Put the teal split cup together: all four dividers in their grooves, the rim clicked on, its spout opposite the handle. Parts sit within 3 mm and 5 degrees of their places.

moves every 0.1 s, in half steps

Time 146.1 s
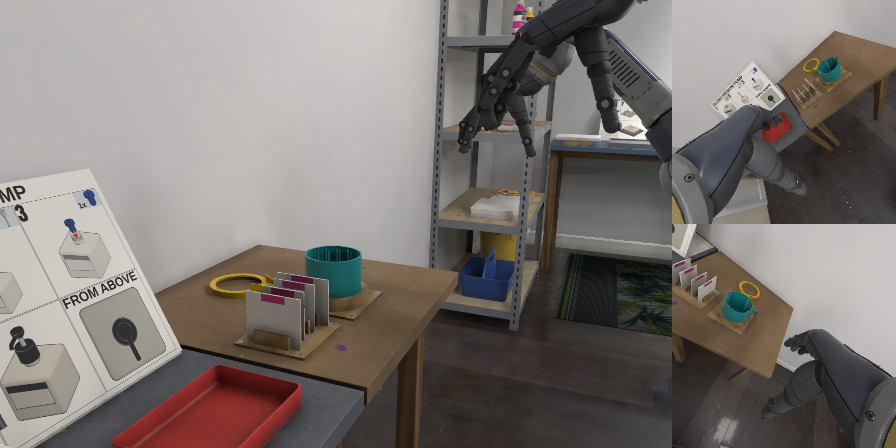C514 R573528512500600500412500547096t515488623i521606624m504606625r487607622l472604602e637529464 L558508407500600500588500453096t515512623i521394624m504394625r487393622l472396602e611503340

R504498502 L504498502
hold
Ri501500500r500489501l500498501
R502500500i502500500m501500500r500458494l502476507
Rm502500500r502436467l506446496
Rm502500500r503448447l507438468
Ri501500500r502475456l504461454
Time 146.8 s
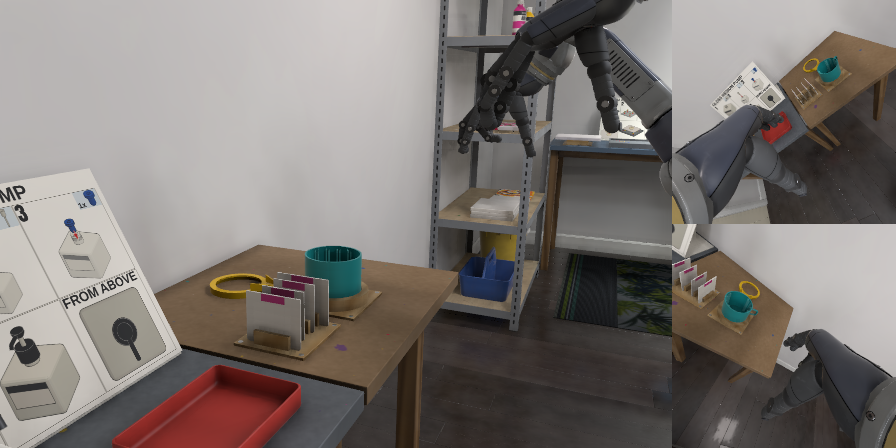C514 R573528512500600500412500547096t515488623i523606624m506606625r489543592l477551599e637529464 L558508407500600500588500453096t515512623i521394624m504394625r487393622l472396602e611503340

Rl502488462
hold
Rt500501500i500499500m500499500r500501495l501500494
R504500502500496500500t500509501i500488501m500491500
R504504502500490500500t500511501i500485501m500488500
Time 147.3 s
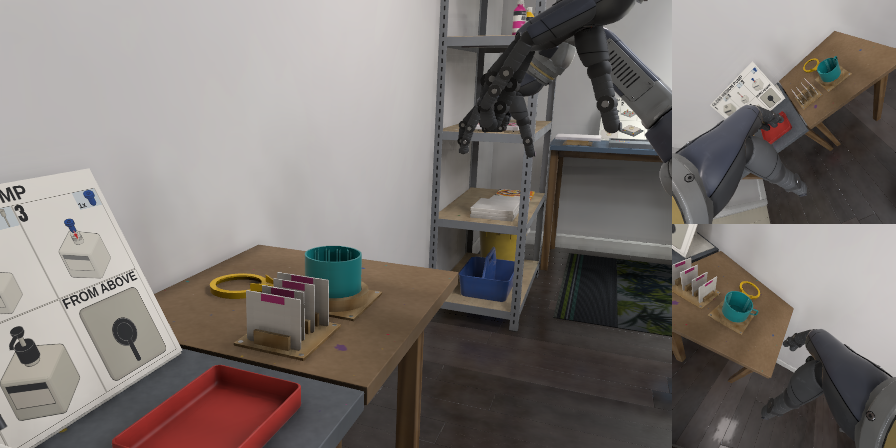C514 R573528512500600500411500546096t515490624i524602625m506604625r490540568l479539560e637529464 L558508407500600500588500453096t515512623i521394624m504394625r487393622l472396602e611503340

R502506502t500515501i500487500m500488500
R502502502500496502500t500513500i500489500m500488500
Rt500513500i500488500m500488500
Rt500514500i500487500m500488500
Rt500513500i500488500m500488500
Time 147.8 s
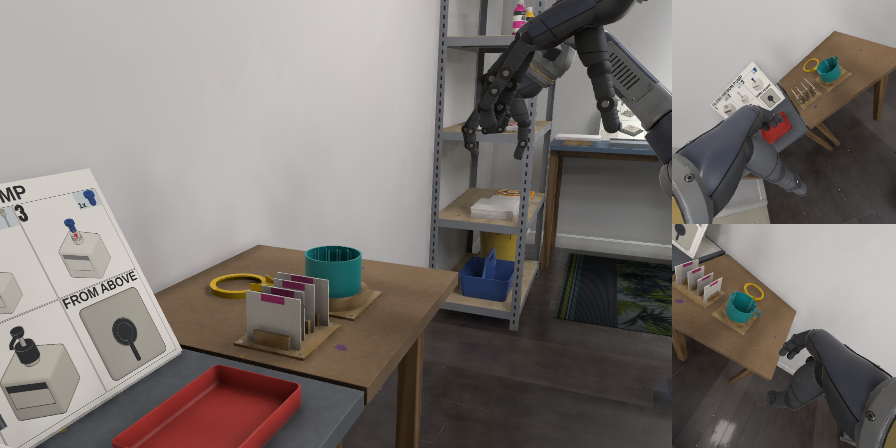C514 R573529513500600501410500543056t515511624i524580625m506584625r490540567l479539559e637530465 L558508407500600500588500453096t515512623i521394624m504394625r487393622l472396602e611503340

Rt500511500i500488500m500488500
Rt500509500i500488500m500488500
R506498501t500509500i500488500m500488500
Rt500509500i500495500m500489500
Rt500509500i500496500m500495500
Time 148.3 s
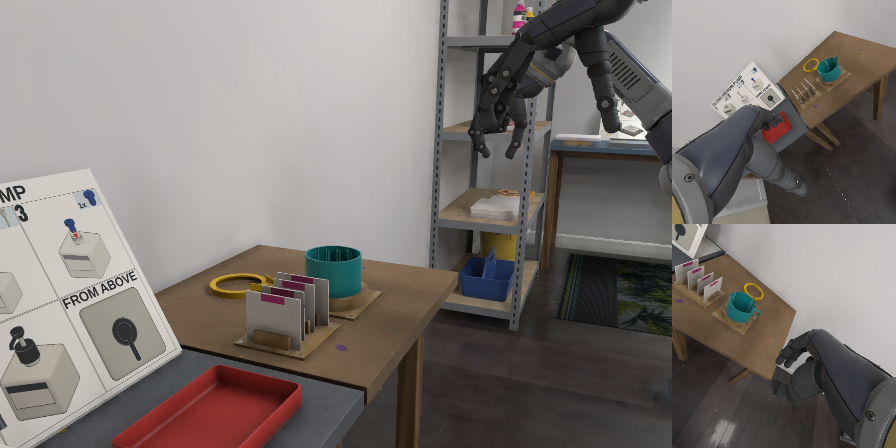C514 R573529513500600501410500543023t515527624i524563626m506566626r490540567l479539559e637530465 L558508407500600500588500453096t515512623i521394624m504394625r487393622l472396602e611503340

Rt500504500m500496500
Rt500499500i500499500m500499500
Rt501509497i499494498m500493498r500500498l500500499 B501500501
Rt500506499i500497499m500497499r500500499l500501500 B506502505
Rt501515496i499493498m500494497r500500497l500501498 B515504512
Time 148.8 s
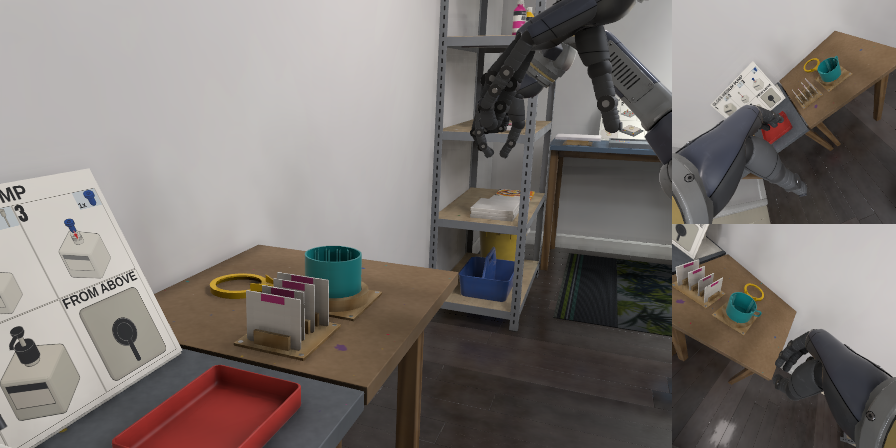C514 R573529512500600501409499542008t516536623i523558624m506559624r490540566l479539559e636530464 L558508407500600500588500453096t515512623i521394624m504394625r487393622l472396602e611503340

Rt502518493i499492497m500493496r500500497l501500497 B525507520
Rt500494501i501504501m500503501r500500501l500500501 B534511527
Rt499488504l500500502 B542514533
Ri501506502r500500502l500500502 B548515537
Rl500500501 B552516541
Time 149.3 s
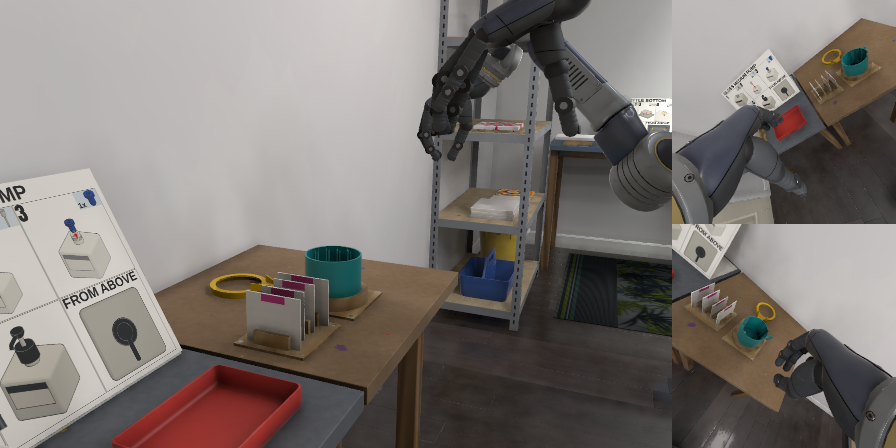C514 R545529502500600501405500532012t515534624i524561625m506561625r490540566l478539559e614530462 L541508395500600500593500463096t515512623i521394624m504394625r487393622l472396602e602503335

B554517543
B554517543
L504498500 B552517542
B549516539
B544514535
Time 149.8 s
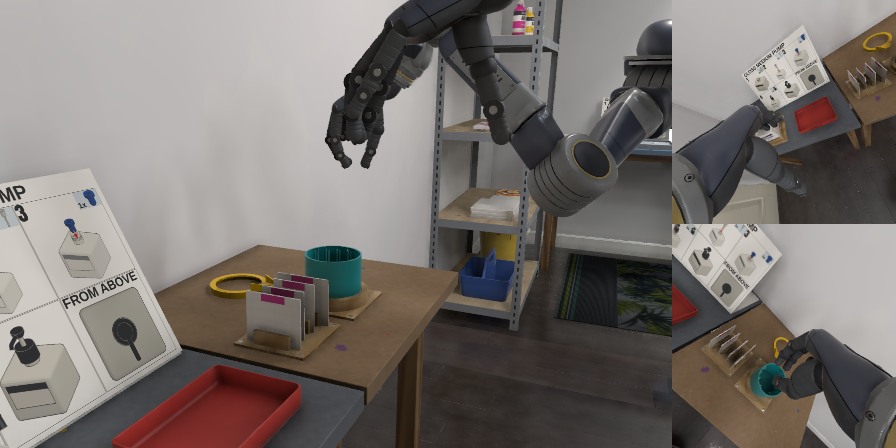C514 R507529482500600500401500517014t515532625i524561625m506561625r490540566l478539560e582530453 L520508376500600500598500478096t515512623i521394624m504394625r487393622l472396602e590503326

B536511529
B528508522
B518505514
B508502507
hold
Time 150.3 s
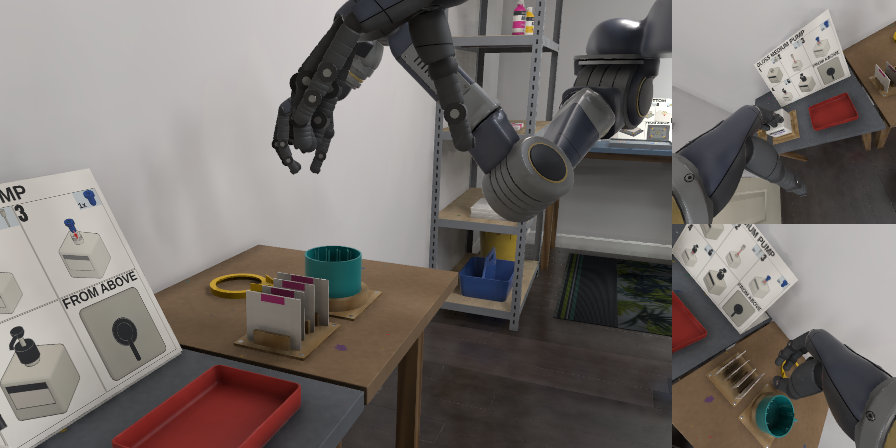C514 R490529470500600501400500509014t515532625i524561625m506561625r490540566l478539560e567530447 L511508366500600500599500485096t515512623i521394624m504394625r487393622l472396602e585503321

hold
hold
hold
R498502500500500498500
hold
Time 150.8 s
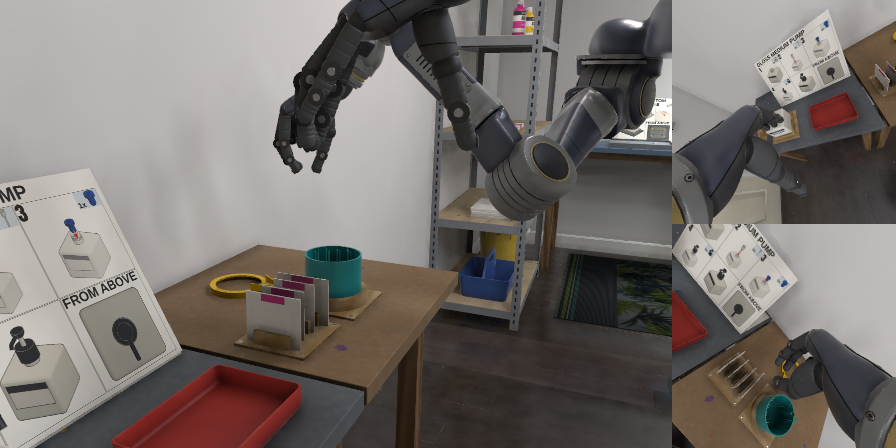C514 R491529471500600500400500509014t515532625i524561625m506561625r490540566l478539560e567530447 L512508366500600500599500485096t515512623i521394624m504394625r487393622l472396602e585503321

hold
hold
R502498502
R498496500500498502500
R492488501501496506500e493502509
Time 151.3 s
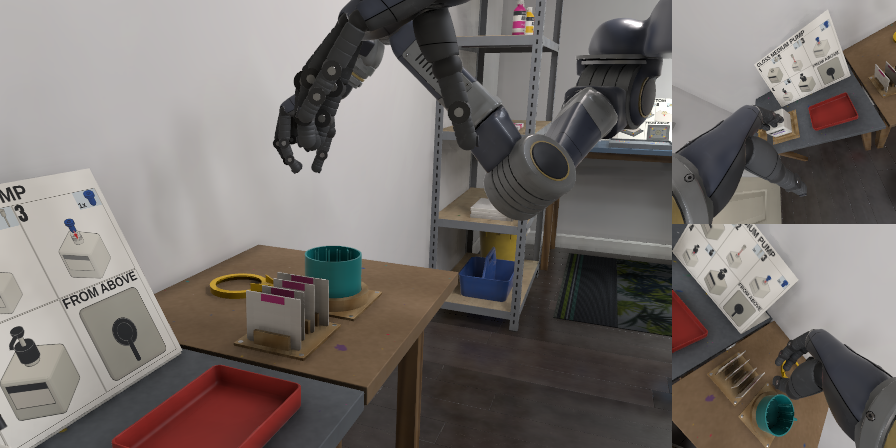C514 R491529470500600501400500509014t515532625i524561625m506561625r490540566l478539560e567530447 L512508366500600500599500485096t515512623i521394624m504394625r487393622l472396602e585503321

R486476500501492510500e486504516
R478468498502488514500e480504522
R473460497502484518500e477504527
R469452495504482522500e474508535
R467448492507478523500e468506542
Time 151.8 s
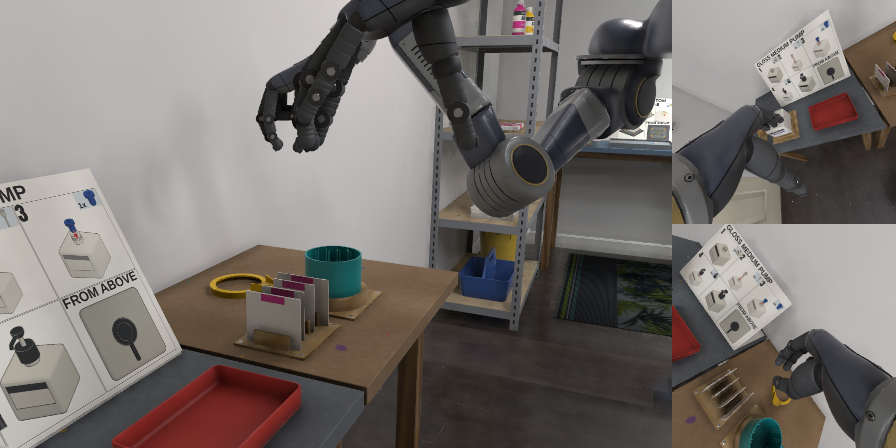C514 R483519469485599503401486496014t515532625i524561625m506561625r490540566l478539560e562531454 L512508366500600500599500485096t515512623i521394624m504394625r487393622l472396602e585503321

R466446488509474525500e467506548
R470448483511470525500e466508556
R474454479513466523500e467508562 L502498502
R477464476514464521500e469508568
R481478474516462518500e472510576
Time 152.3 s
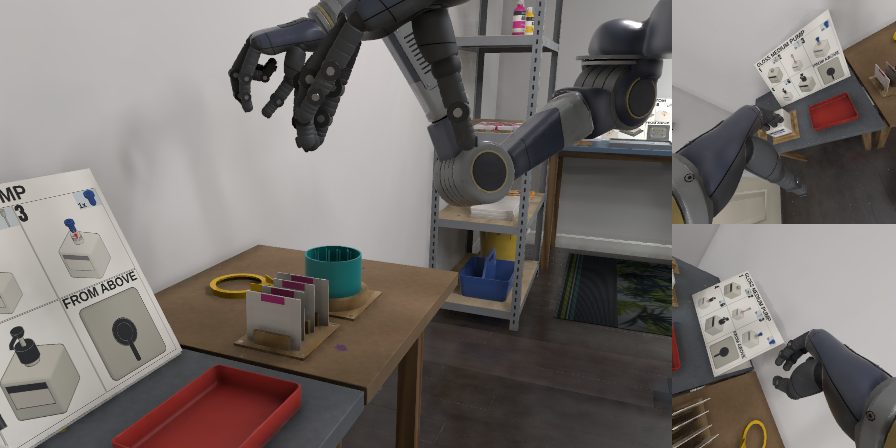C514 R474506464464593507412468466014t515532625i524561625m506561625r490540566l478539560e553532470 L512508366500600500599500485096t515512623i521394624m504394625r487393622l472396602e585503321

R485494471518460514500e475510581
R489512473519460508500e479508583
R496528478516460502500e483508586
R500546484516462496500e490508588
R505562491513464493500e495506587
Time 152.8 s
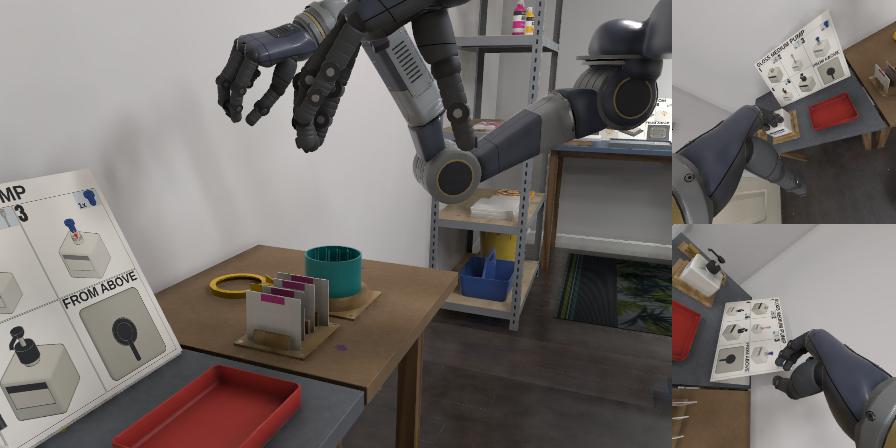C514 R470511457456589508433473431014t515532625i524561625m506561625r490540566l478539560e547534492 L512508366500600500599500485096t515512623i521394624m504394625r487393622l472396602e585503321

R510574499511466487500e501506586
R517582506506468483500e507506584
R520586516504472479500e511502579
R524586521501476476500e514500575
R527584527499482476500e516500569
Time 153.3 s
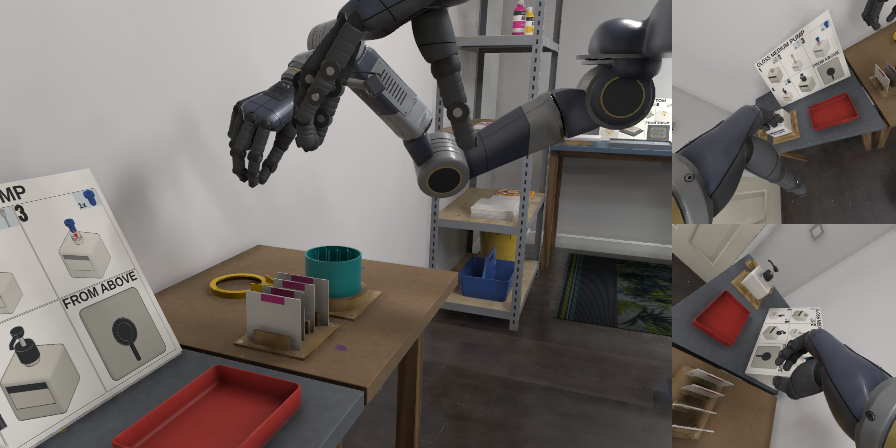C514 R475534459470595504451488414014t515532625i524561625m506561625r490540566l478539560e550535515 L512508366500600500599500485096t515512623i521394624m504394625r487393622l472396602e585503321

R530578531495486476500e519502562
R530568531493488477500e520500554
R527560529494492479500e517498544
R525552527494494481500e516498538
R523542526494496483500e516498532
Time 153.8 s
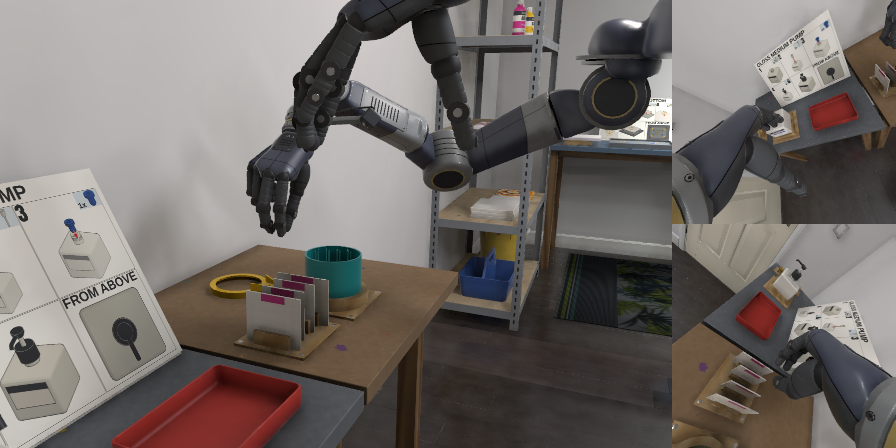C514 R482553466490599498458494409014t515532625i524561625m506561625r490540566l478539560e555536529 L512508366500600500599500485096t515512623i521394624m504394625r487393622l472396602e585503321

R518530520494498487500e513500523
R514520515495498492500e508500515
R509512509498500496500e505500508
hold
R504500502
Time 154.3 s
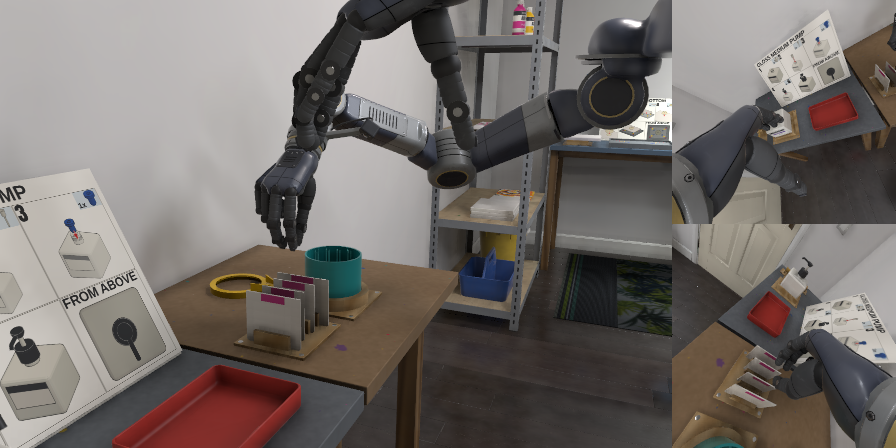C514 R485558469497600494458494409014t515532625i524561625m506561625r490540566l478539560e557536533 L512508366500600500599500485096t515512623i521394624m504394625r487393622l472396602e585503321

hold
hold
R502516502
R502536502
R502554504500500498500
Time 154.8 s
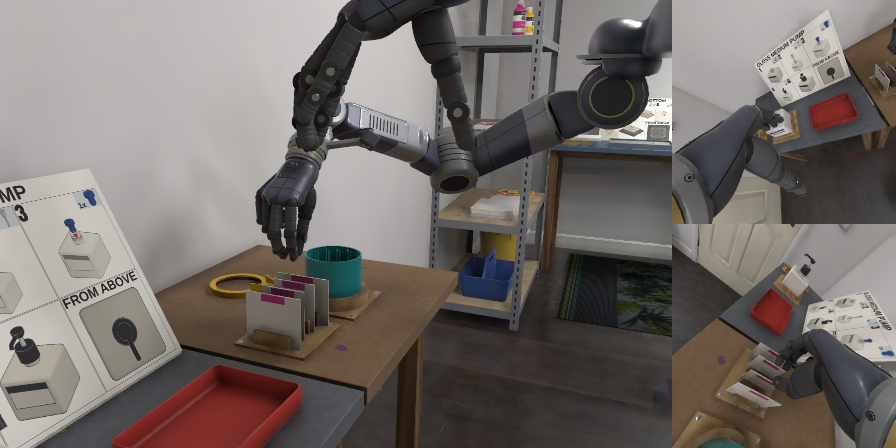C514 R486564469497600495458494409014t515532625i524561625m506561625r490540566l478539560e558538533 L512508366500600500599500485096t515512623i521394624m504394625r487393622l472396602e585503321

R502560504
R504552502
R504536502
R502524504
R502514502
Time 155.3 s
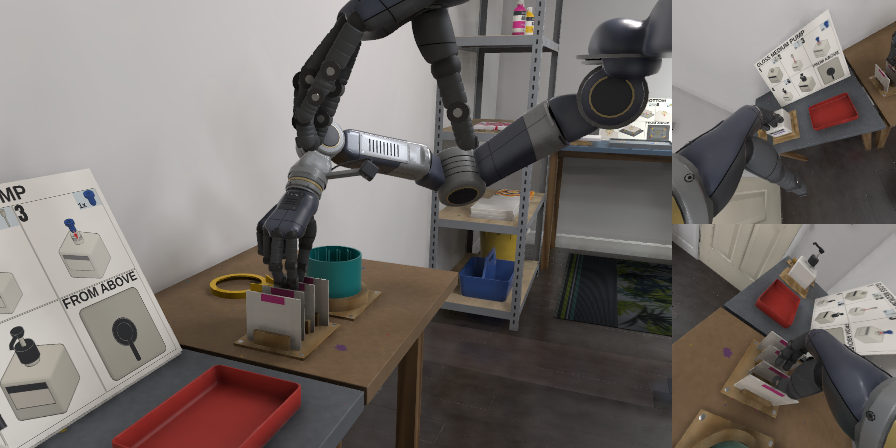C514 R486575470498600494458494409014t515532625i524561625m506561625r490540566l478539560e561544531 L512508366500600500599500485096t515512623i521394624m504394625r487393622l472396602e585503321

R502506502
hold
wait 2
Rt500507499i500495500m500496500
hold
Rt500506500i500495500m500496500
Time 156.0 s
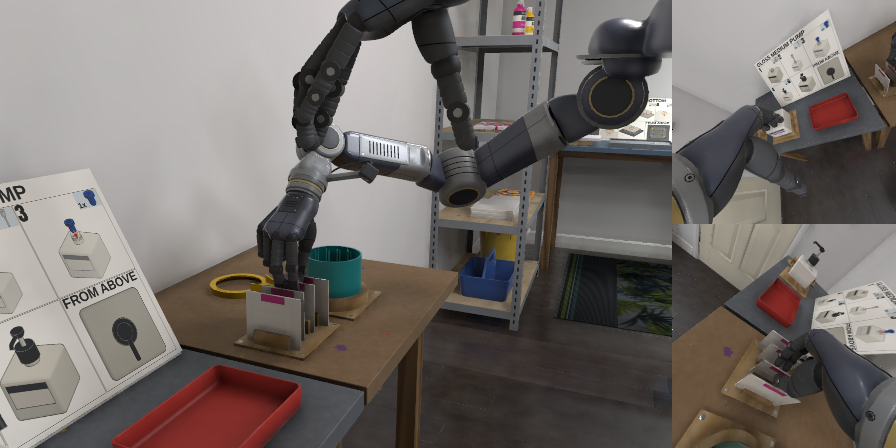C514 R486575470498600494458494409007t515536624i524558626m506558625r490540566l478539560e562544531 L512508366500600500599500485096t515512623i521394624m504394625r487393622l472396602e585503321

Rt500504500i500494500m500496500
Rt500503500i500495500m500496500
Rt500504500i500495500m500496500
R502488502t500499500i499499499m500495500
R502468502t500504499i499497499m500499500e491482507
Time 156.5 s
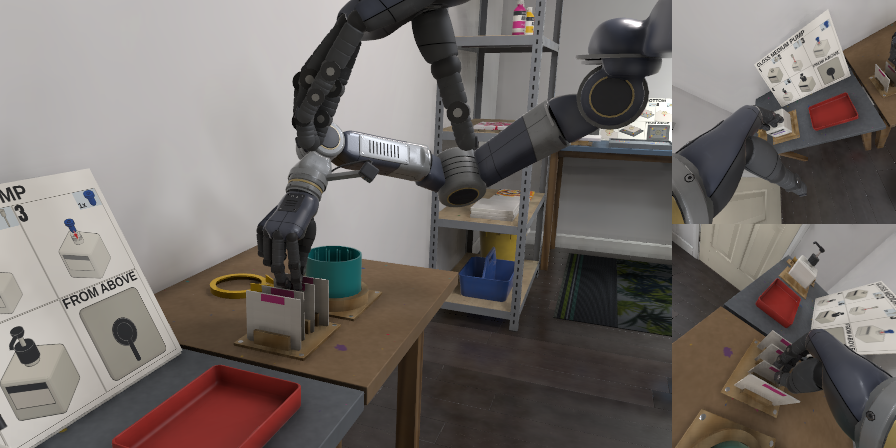C514 R486574470498600494458494409000t515539625i524553626m506554626r490540566l478539560e561544531 L512508366500600500599500485096t515512623i521394624m504394625r487393622l472396602e585503321

R502444500t501506498i499496499m500500499r500500497l501500498e485470510
R502422502t501508498m500499499
R505408506500502500500i499496499r500500497l501500497
R509406511500508500500m500497498r500500497
R519424524500522500500l500500498
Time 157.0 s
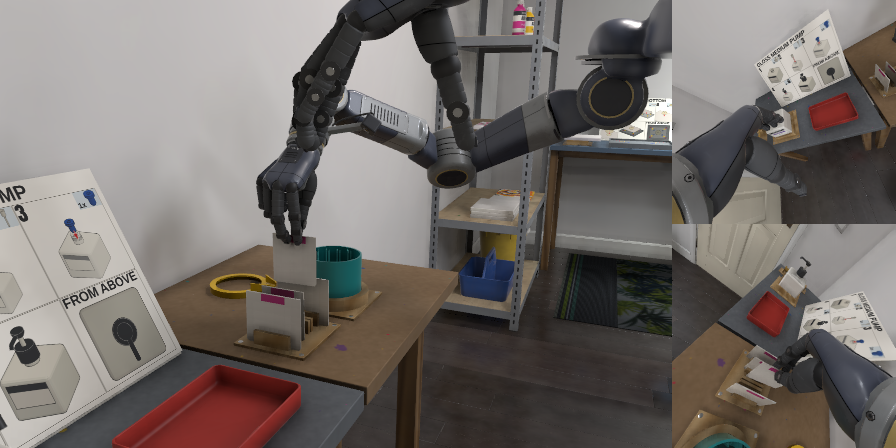C514 R486554470498600495456494410000t515540625i524552626m506554626r490540562l479539557e557535534 L512508366500600500599500485096t515512623i521394624m504394625r487393622l472396602e585503321

R529454543500538500500e527496543
R536478554498550500500e544512552
R538494556498552500500m500497499r500501499l500501499
R538500556500552500500
R538500554500554500500
